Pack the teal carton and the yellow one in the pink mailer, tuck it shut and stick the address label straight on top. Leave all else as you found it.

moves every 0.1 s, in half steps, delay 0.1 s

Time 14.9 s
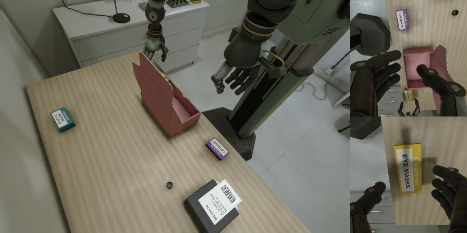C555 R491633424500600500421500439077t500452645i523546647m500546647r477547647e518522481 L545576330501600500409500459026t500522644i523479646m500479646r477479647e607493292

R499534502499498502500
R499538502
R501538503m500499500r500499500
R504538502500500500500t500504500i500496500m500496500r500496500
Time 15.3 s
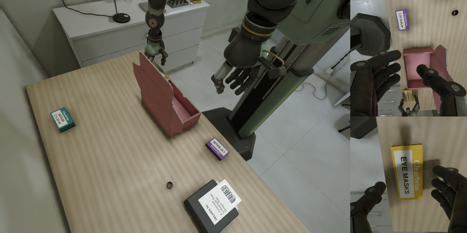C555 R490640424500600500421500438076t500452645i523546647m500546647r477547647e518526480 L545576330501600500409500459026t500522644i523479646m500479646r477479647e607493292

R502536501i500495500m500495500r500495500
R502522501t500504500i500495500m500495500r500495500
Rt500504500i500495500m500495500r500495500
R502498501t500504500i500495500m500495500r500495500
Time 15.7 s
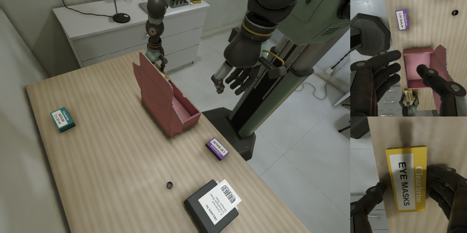C555 R491648424500600500421500438069t500455645i523542647m500542647r477542647e518531478 L545576330501600500409500459026t500522644i523479646m500479646r477479647e607493292

Rt500504500i500495500m500495500r500495500
Rt500505500i500495500m500495500r500495500
Rt500505500i500495500m500495500r500495500
Rt500505500i500495500m500495500r500495500
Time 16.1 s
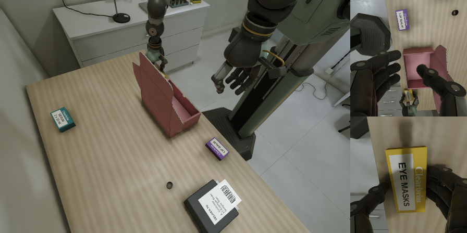C555 R491648424500600500421500438059t500459645i523536647m500536647r477537647e518531478 L545576330500600500409500459026t500522644i523479646m500479646r477479647e607493292

Rt500505500i500495500m500495500r500495500
Rt500501500i500495500m500495500r500495500
Ri500499500m500499500r500499500
Rt500506499i500498499m500498499r500498499
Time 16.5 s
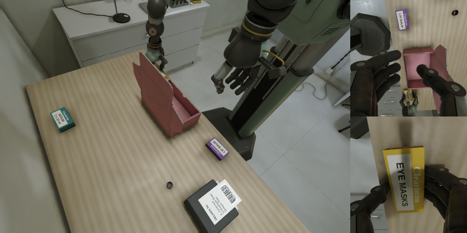C555 R490648424500600500421500438052t500462645i523532647m500532647r477532647e518531478 L545576330501600500409500459026t500522644i523479646m500479646r477479647e607493292

Rt500513498i500496499m500496499r500496499
Rt500516497i500494499m500494499r500494499
Rt500514497i500493499
R501492503t500514497i500492499m500492499r500492499e498490495
R501482503
R503462499500498500500
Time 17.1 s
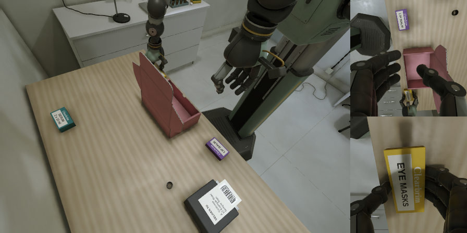C555 R490647425500600500421500438050t500465645i523532647m500532647r477532647e518530478 L545576330501600500409500459026t500522644i523479646m500479646r477479647e607493292

R503444497
R504436491500494500500
R505438483500486500500
R510444472500478500500
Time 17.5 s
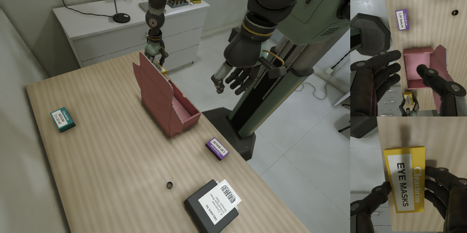C555 R491637423500600500423500436050t500464645i523532647m500532647r477532647e518524480 L545576330501600500409500459026t500522644i523479646m500479646r477479647e607493292

R515452461501472498500e502468464
R515462454501468498500e502472453
R517468449500466500500e504476456
R520474448500466500500
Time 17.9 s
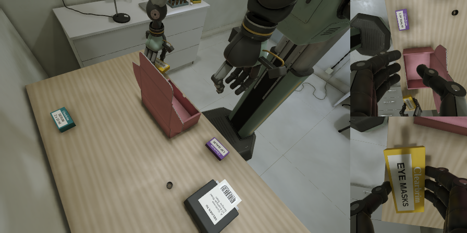C555 R493626415500600500437500422050t500464645i523532647m500532647r477532647e519517474 L545576330501600500409500459026t500522644i523479646m500479646r477479647e607493292

R521478446500464500500 L503498503
R523484445500464500500
R525490441500464500500
R524494443500464500500
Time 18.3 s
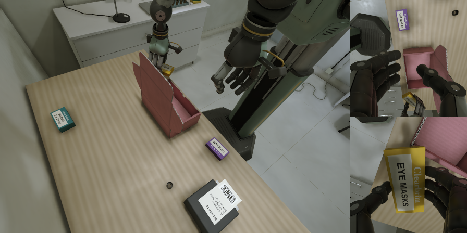C555 R498622403500600500461500408050t500464645i523532647m500532647r477532647e520513464 L545576330501600500409500459026t500522644i523479646m500479646r477479647e607493292

R527498442498464499500e512496442
R524502443498464499500e514496441
R524504443499464502500
R526504444499464502500
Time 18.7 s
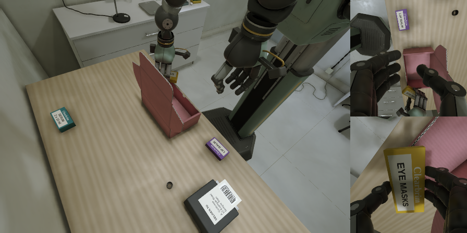C555 R503622390501600500487500401050t500465645i523532647m500532647r477532647e522512452 L545576330501600500409500459026t500522644i523479646m500479646r477479647e607493292

R526504444498464499500
R524504443498466499500
R524504443500466500500
R524502443500464500500
